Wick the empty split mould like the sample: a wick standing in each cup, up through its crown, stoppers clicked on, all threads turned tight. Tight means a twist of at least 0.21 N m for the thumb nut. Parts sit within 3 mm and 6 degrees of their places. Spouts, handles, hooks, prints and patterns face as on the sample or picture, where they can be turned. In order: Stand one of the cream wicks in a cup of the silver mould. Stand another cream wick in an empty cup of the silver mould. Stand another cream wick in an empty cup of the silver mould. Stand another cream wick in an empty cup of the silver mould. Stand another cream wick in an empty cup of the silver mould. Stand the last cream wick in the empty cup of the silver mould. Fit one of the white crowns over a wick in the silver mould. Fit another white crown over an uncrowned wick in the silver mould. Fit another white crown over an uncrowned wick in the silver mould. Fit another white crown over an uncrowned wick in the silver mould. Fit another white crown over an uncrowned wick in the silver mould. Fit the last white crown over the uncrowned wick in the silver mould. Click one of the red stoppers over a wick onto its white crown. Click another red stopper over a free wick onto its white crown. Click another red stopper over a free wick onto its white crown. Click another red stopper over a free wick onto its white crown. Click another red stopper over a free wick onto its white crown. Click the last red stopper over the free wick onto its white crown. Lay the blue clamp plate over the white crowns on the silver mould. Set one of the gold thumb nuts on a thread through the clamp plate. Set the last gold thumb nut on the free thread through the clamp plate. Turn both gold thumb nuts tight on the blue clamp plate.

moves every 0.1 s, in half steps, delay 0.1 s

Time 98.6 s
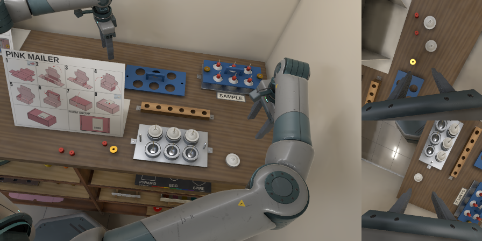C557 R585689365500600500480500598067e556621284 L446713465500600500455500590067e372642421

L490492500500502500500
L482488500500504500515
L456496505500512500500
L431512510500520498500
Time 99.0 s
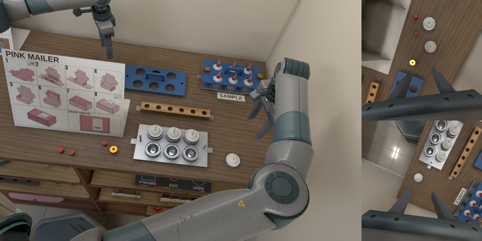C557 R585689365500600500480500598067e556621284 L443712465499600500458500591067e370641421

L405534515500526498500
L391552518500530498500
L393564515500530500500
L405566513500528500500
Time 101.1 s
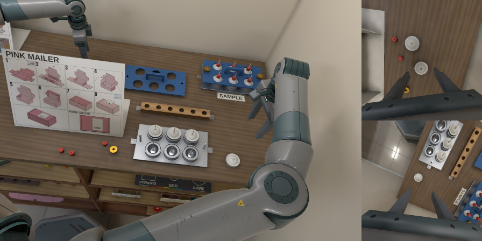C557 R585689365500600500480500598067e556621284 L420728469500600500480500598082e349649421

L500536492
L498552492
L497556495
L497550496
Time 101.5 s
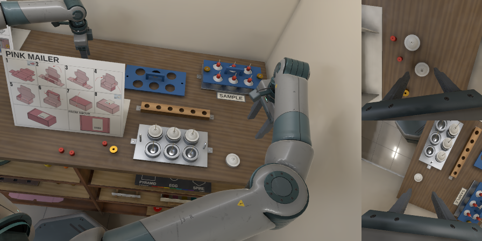C557 R585689365500600500480500598067e556621284 L420735469500600500480500598082e350652420

L499540496
L500528498
L500516498
hold
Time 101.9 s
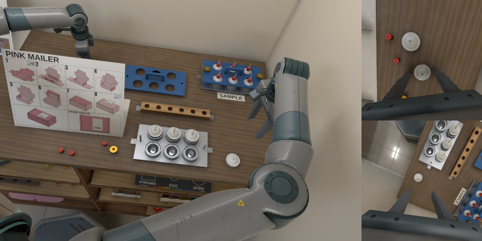C557 R585689365500600500480500598067e556621284 L420741468500600500480500598082e351655420

hold
hold
L498498498500500500460
L498498498500500500460
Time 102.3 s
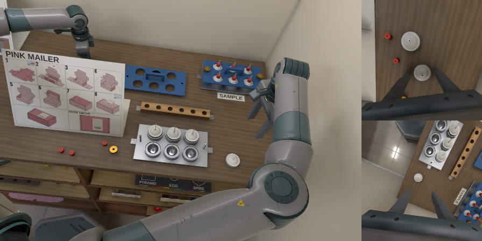C557 R585689365500600500480500598067e556621284 L420741468500600500480500598067e351656420

L498498498500500500460
L500500498500500500490
L500492498500500500490
L500478498500500500490
L500452498
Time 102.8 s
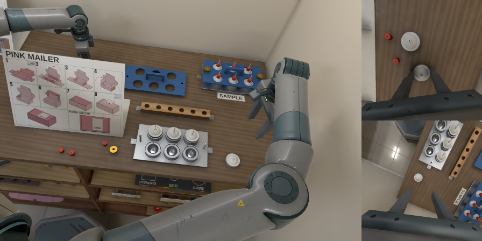C557 R585689365500600500480500598067e556621284 L420741468500600500480500598055e351655420

L498420498
L497390496e496446511
L499368496e496436511
L505358493500502500500e500430510
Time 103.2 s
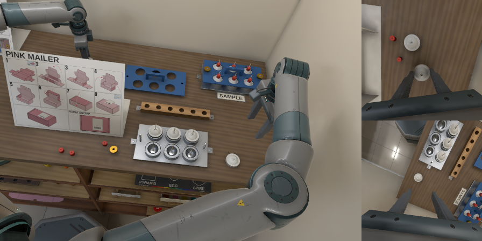C557 R585689365500600500480500598067e556621284 L420731469500600500480500598055e349651421

L516356489500504500500e510430508
L540368476500510500500
L567390460498516500500
L593420447498522500500
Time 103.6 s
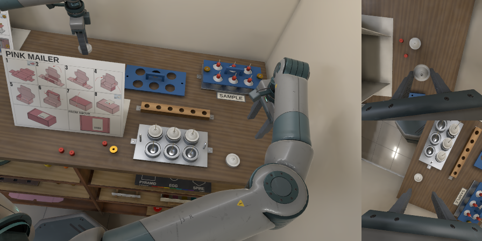C557 R585689365500600500480500598067e556621284 L422710467501600500482500598055e349640422

L612452437500526502500
L623474431500530500500
L626490428500530500500
L626494428500530500500e613500486
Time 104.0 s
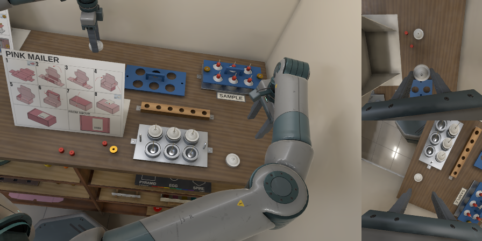C557 R585689365500600500480500598067e556621284 L438700459500600500495500600055e361636422

L628498428500530498500e615494481
L628498428500530498500e622498476
L628498428502530498500e625498471
L626498426502532500500e623498463
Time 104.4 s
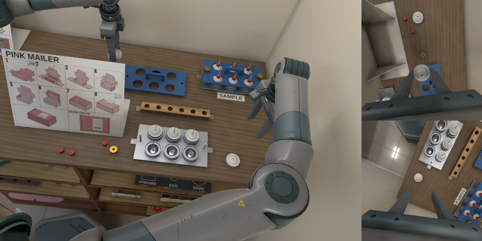C557 R585689365500600500480500598067e556621284 L461699446500600499514501599055e382635419

L626498426502532500500
L623496420500532498500
L617498411500532498500
L607498401500532498500
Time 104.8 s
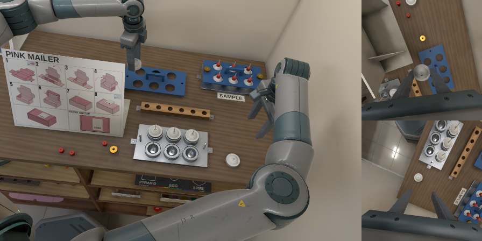C557 R586689365500600500480500598067e556621284 L482699435500600500531500595055e401635412

L597498393502532500500
L583498384502532500500e584500451
L571498374500532500500e570500453
L555496365500532498500e556500464
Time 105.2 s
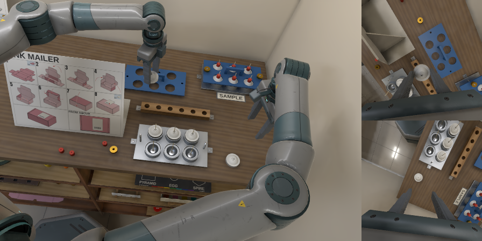C557 R586689365500600500480500598067e556621284 L498699418500600500547500588055e414635405

L537496358500532498500e543502471
L520498355500530498500
L506496354498528500500
L491502353498526500500
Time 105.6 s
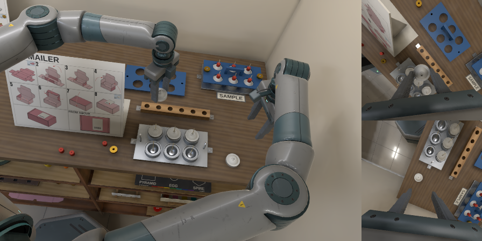C557 R586689365500600500480500598067e556621284 L504699396501600501561499579055e419635402

L481508353498524500500
L477524362498522500500
L477550374498520500500e519536482
L480578402498516500500e520550480
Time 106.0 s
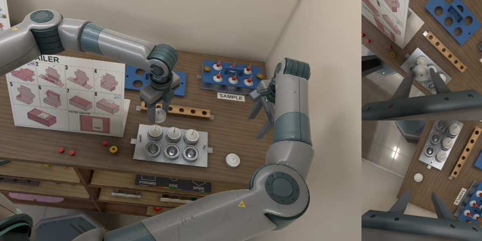C557 R585689365500600500480500598067e556621284 L502701374501600501571499570055e421638400

L485596434e513556483
L489592465
L493576485
L495550493
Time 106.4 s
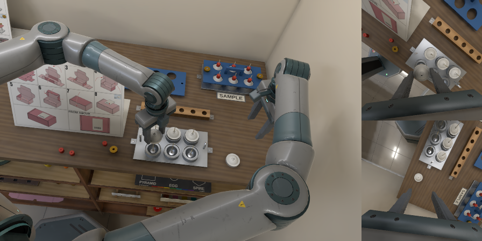C557 R586689365500600500480500598067e556621284 L501714364500600500575500566055e423645398

L495528497
hold
L498502498
hold
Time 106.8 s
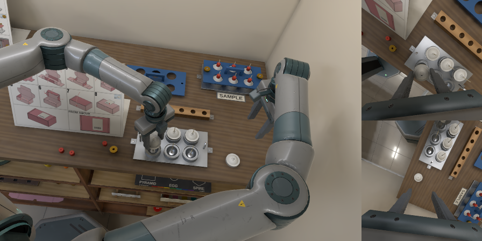C557 R585689365500600500480500598067e556621284 L500721363500600500575500566055e422649397

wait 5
L496496501
hold
hold
L496498499
hold
hold
hold
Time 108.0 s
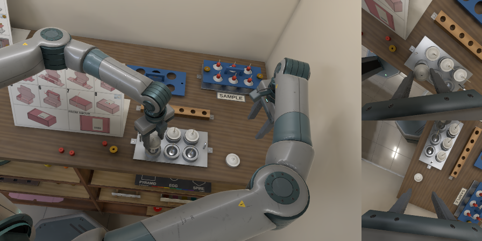C557 R585689365500600500480500598067e556621284 L500721363500600500575500566055e422649397

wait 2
L498500500
L498504500
L498508498
L498512498
L496512499
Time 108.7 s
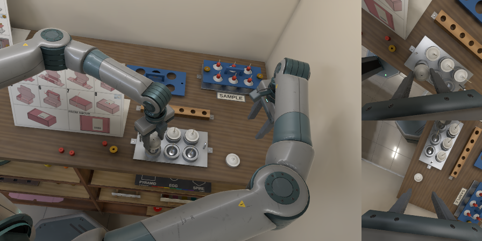C557 R585689365500600500480500598067e556621284 L500722363500600500575500566055e422649397

L496514501
L496510501
hold
hold
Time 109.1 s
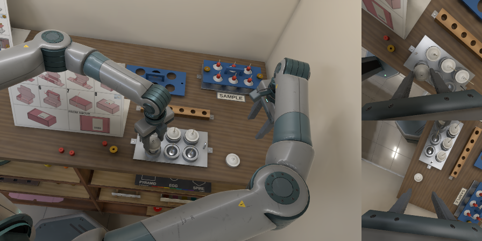C557 R585689365500600500480500598067e556621284 L500724363500600500575500566055e422651397

hold
hold
L496512499500500502500
L496526499
L498540498
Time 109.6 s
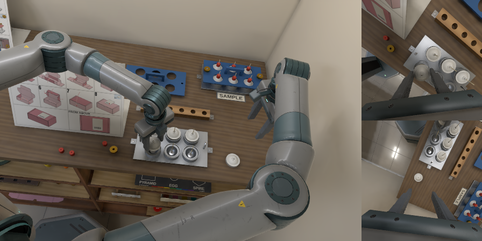C557 R585689365500600500480500598067e556621284 L500726363500600500575500566055e422652397

L498546498
L498540498
L498530498
L498518498
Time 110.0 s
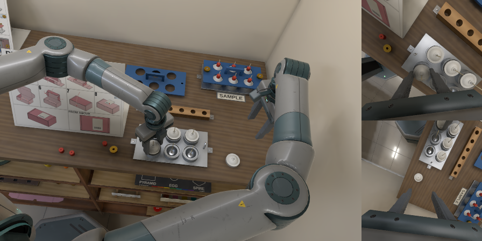C557 R586689365500600500480500598067e556621284 L500732363499600500575501566055e422656395

L496508501500500498512
hold
L496496501500500500500
L498484498
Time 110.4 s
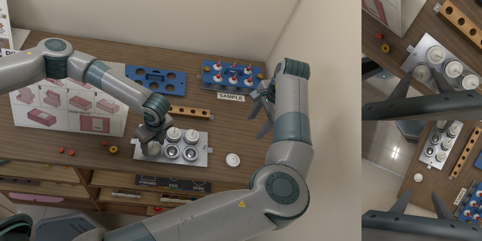C557 R585689365500600500480500598067e556621284 L500734363500600500575500566067e422657396

L498464498
L498430498
L498400500
L500388512e504434511
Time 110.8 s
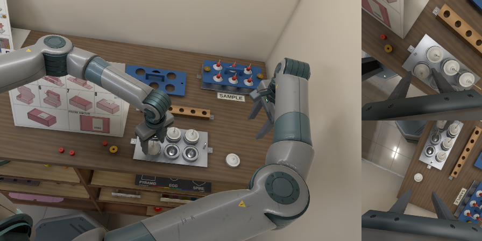C557 R586689365500600500480500598067e556621284 L500728363499600500575500566067e422654396

L502392530500502500515e497432515
L507416566498502498500
L512440600498504498500
L516466629497504496500
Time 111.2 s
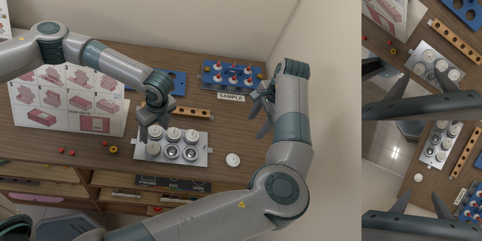C557 R585689365500600500480500598067e556621284 L502711371500600499576501566082e421643400

L518482643497504496500
L518494649497504496500
L518498651497504496500
L512500653497504496500e509494492
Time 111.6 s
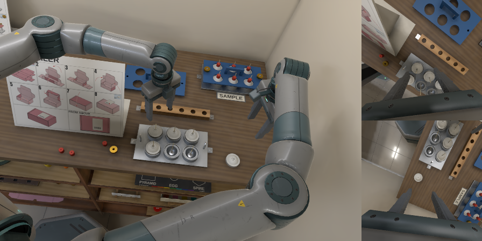C557 R585689365500600500480500598067e556621284 L505709394501600497577501564082e419642401

L504502652497506495500e511494492
L487502651497506495500e509492494
L469504649497506495500
L445502642497506495500
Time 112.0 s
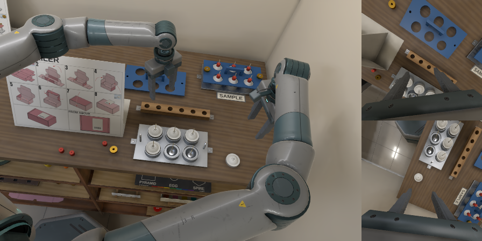C557 R586689365500600500480500598067e556621284 L505710418503600494579501561082e419640401

L422502630497508495500
L400504612497508495500
L380504593497508495500
L366504574495508495500e380512563
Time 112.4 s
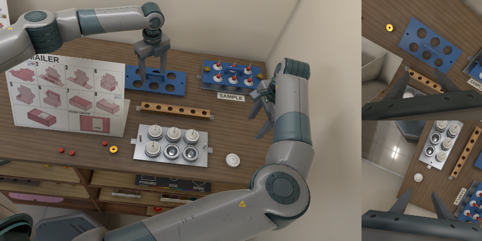C557 R586689365500600500480500598067e556621284 L494710435505600492581501558082e413641405

L356502557495508495500e363512562
L351502542493506495500e362510556
L347502532493506495500e354510547
L347502529493506497500
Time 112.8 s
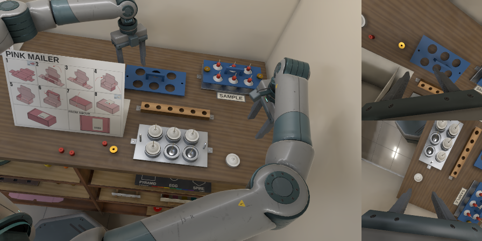C557 R585689365500600500480500598067e556621284 L469711445508599488584500555082e385643418

L344502525493508497500
L346502525493508497500
L346502525493508497500
L346502525493506497500
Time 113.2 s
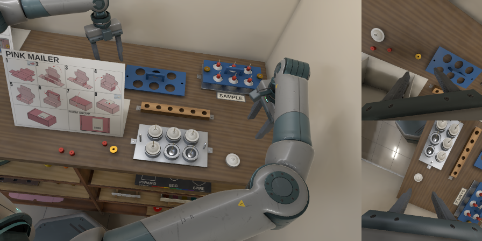C557 R585689365500600500480500598067e556621284 L445712450509598485586500551082e362645422

L346502525493506497500e377504498
L346502525493506497500e385500494
L346502527493506497500e390496489
L348512524491508498500
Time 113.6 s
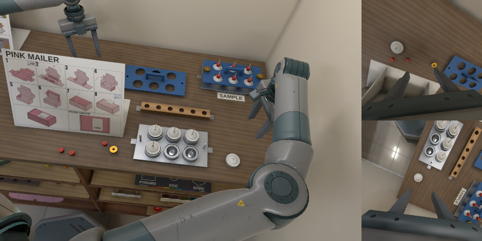C557 R585689365500600500480500598067e556621284 L421712454511598481588500548082e341645421

L352524523
L373548519493506497500
L399568516
L434572509
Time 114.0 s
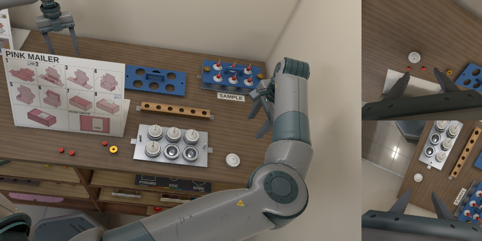C557 R585689365500600500480500598067e556621284 L400719458512597477589500545082e327647418

L464562505500502500500
L486540501
hold
hold
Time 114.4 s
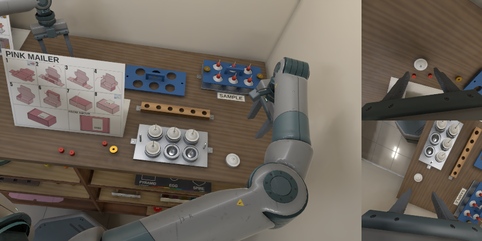C557 R585689365500600500480500598067e556621284 L396727459512597477590500544082e325650416

hold
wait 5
L502498498
hold
hold
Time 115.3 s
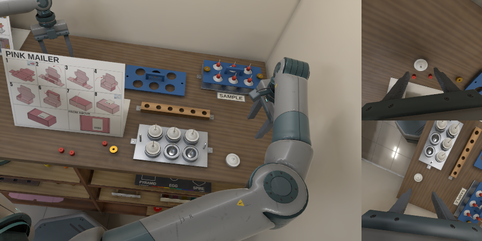C557 R585689365500600500480500598067e556621284 L396727458511597477590500544082e325651416

hold
L499506496
L499518496
L499538494
L499552494
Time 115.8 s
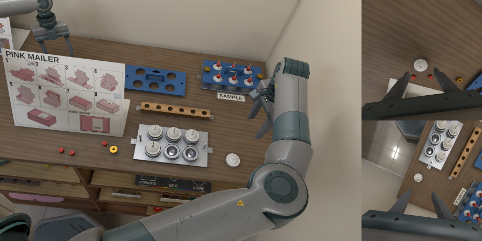C557 R585689365500600500480500598067e556621284 L396729458512597477590500544082e325651416

L499556494e518524500
L499548496500500500500e518520500
L499538496e519516502
L499528496
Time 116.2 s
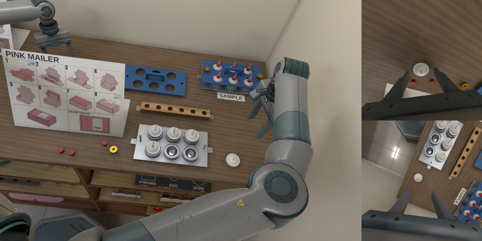C557 R585689365500600500480500598067e556621284 L396738458511597477590500544082e327655416

L500518498
hold
L500502498
hold
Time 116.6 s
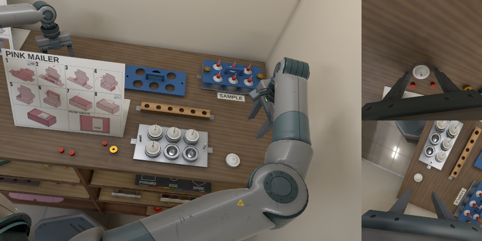C557 R585689365500600500480500598067e556621284 L396741458511597477590500544082e327656416

L499498496500500500460
L500498498500500500460
L500498498500500500460
L500498498500500500490
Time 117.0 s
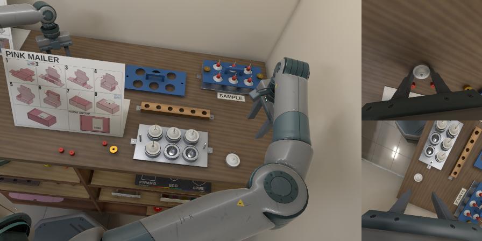C557 R585689365500600500480500598067e556621284 L396741458511597477590500544055e327656416

L500494498500500500490
L500482498500500500490
L500464498
L500430498
L499398496
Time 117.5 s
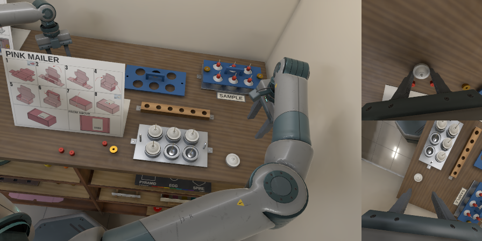C557 R585689365500600500480500598067e556621284 L396738458511597477590500544055e327656416

L500370498e491444508
L503356495e496438509
L517352493
L538358484500498500500
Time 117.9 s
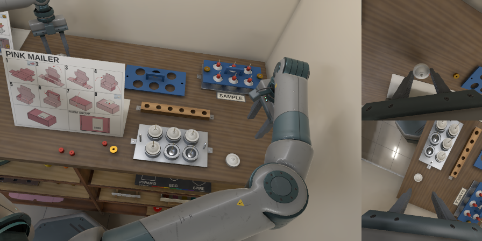C557 R585689365500600500480500598067e556621284 L397716458512597477589500545055e324645417

L572382473
L603412465498496500500
L626446459498494500500e596482524
L640470454500494500500e604492520
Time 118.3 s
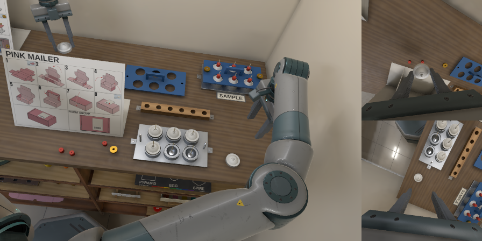C557 R585689365500600500480500598067e556621284 L408701454512597477589500546055e329641419

L645488451500492500500e607496515
L647494450
L647498450500492500500
L648498452
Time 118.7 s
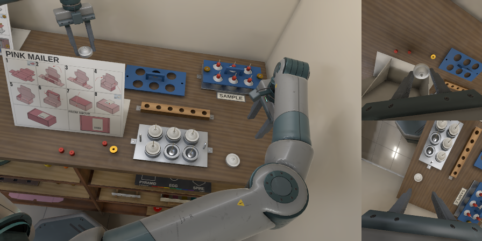C557 R585689365500600500480500598067e556621284 L433699446512597477587501550055e349640422

L648498452502492498500
L648498452502492498500e633498492
L645498451502492498500
L645496451
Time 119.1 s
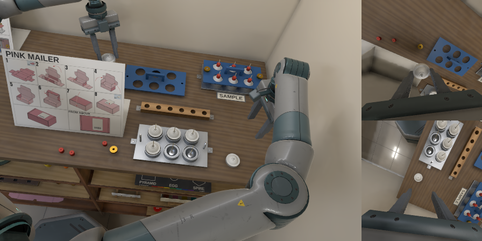C557 R585689365500600500480500598067e556621284 L457699439513597478585501553055e369640421

L645496449502494500500
L644498445500492500500
L638498436500492500500e634494455
L634498426500492498500e629492452
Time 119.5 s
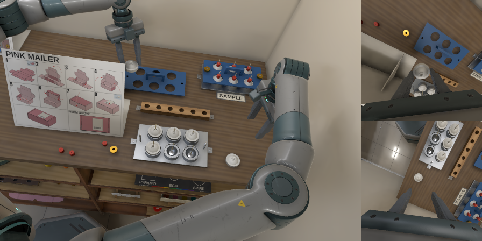C557 R585689365500600500480500598067e556621284 L480699431514597478583501556055e391639416

L626498414502492498500
L617498403502492498500
L605498391502492500500
L593496382
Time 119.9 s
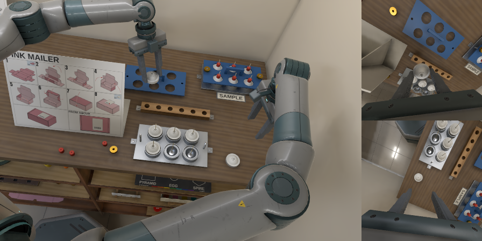C557 R586689365500600500480500598067e556621284 L500699417515597479580501560055e407638409

L580496372500494498500e571500457
L566496362500494498500
L553498357500492498500
L542498351
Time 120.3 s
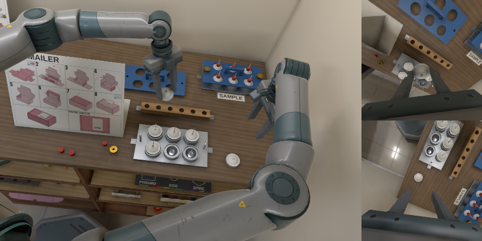C557 R586689365500600500480500598067e556621284 L512699396516597480578500562055e416638403

L533502349498494500500
L525508350498494500500
L521532359
L516558374500496500500e538536464
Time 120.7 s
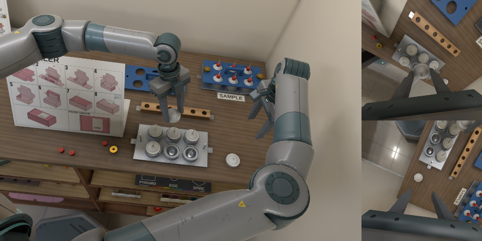C557 R585689365500600500480500598067e556621284 L517700376516597481576500565055e421640400

L510586408e530550467
L505598442500498498500e518556476
L500590471
L500568488
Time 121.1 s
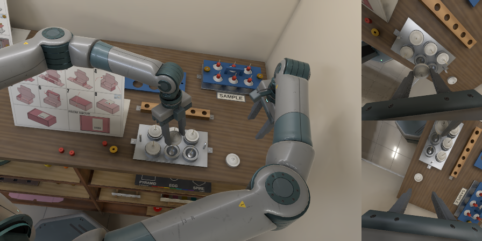C557 R586689365500600500480500598067e556621284 L519713362516597481575500566055e425646395

L497542495
hold
hold
hold
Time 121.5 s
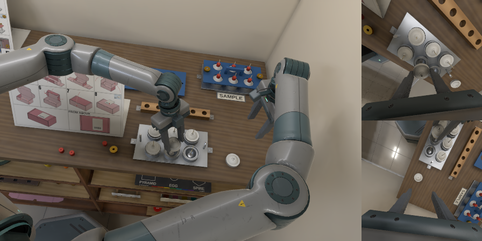C557 R585689365500600500480500598067e556621284 L520720361517597481575500566055e425652394

hold
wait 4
L494496501
hold
hold
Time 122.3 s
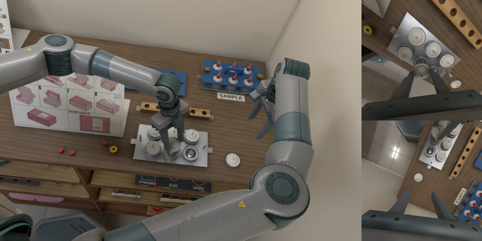C557 R585689365500600500480500598067e556621284 L519720361517597481575500566055e425652395

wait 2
L496500501
L496504501
L496508501
L496510499
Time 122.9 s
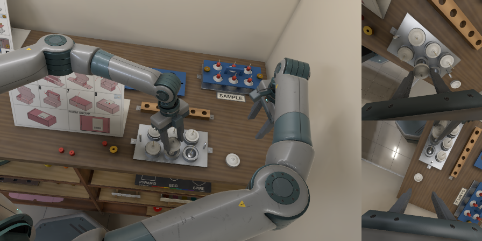C557 R585689365500600500480500598067e556621284 L519721361517597481575500566055e425652395

L498512498
L498514498
L498512498
hold
